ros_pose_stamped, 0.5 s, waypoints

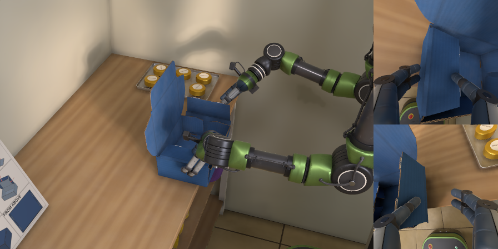R 534 -180 112, 62 17 -77, -4 -97 -25, 60, tips 0 -39 146, 12 38 146, -12 38 146. L 557 121 75, 50 -26 -83, -2 -96 29, 60, tips 0 40 146, 12 -38 147, -12 -38 147. Base. Camera 234 1300 1094, 23 -78 -59, -95 -30 4
right_pose: {position: {x: 0.5342, y: -0.1801, z: 0.1119}, orientation: {x: -0.939, y: 0.059, z: -0.321, w: 0.112}}
right_gripper: {position: 0.0597}
right_thumb: {thumb_x: 0.0000, thumb_y: -0.0388, thumb_z: 0.1456}
right_index: {index_x: 0.0115, index_y: 0.0379, index_z: 0.1465}
right_middle: {middle_x: -0.0115, middle_y: 0.0382, middle_z: 0.1464}
left_pose: {position: {x: 0.5567, y: 0.1213, z: 0.0749}, orientation: {x: 0.955, y: 0.028, z: 0.258, w: 0.143}}
left_gripper: {position: 0.0605}
left_thumb: {thumb_x: 0.0000, thumb_y: 0.0398, thumb_z: 0.1456}
left_index: {index_x: 0.0115, index_y: -0.0378, index_z: 0.1468}
left_middle: {middle_x: -0.0115, middle_y: -0.0378, middle_z: 0.1467}
base: {forward: 0.0000, left: 0.0000, turn_left: 0.000}

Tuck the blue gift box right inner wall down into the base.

right_pose: {position: {x: 0.5364, y: -0.1005, z: 0.0946}, orientation: {x: -0.927, y: 0.081, z: -0.309, w: 0.196}}
right_gripper: {position: 0.0599}
right_thumb: {thumb_x: 0.0000, thumb_y: -0.0389, thumb_z: 0.1456}
right_middle: {middle_x: -0.0115, middle_y: 0.0383, middle_z: 0.1463}
left_pose: {position: {x: 0.5565, y: 0.1225, z: 0.0646}, orientation: {x: 0.958, y: 0.028, z: 0.255, w: 0.127}}
left_gripper: {position: 0.0455}
left_thumb: {thumb_x: 0.0000, thumb_y: 0.0271, thumb_z: 0.1448}
left_index: {index_x: 0.0115, index_y: -0.0380, index_z: 0.1467}
left_middle: {middle_x: -0.0115, middle_y: -0.0369, middle_z: 0.1465}
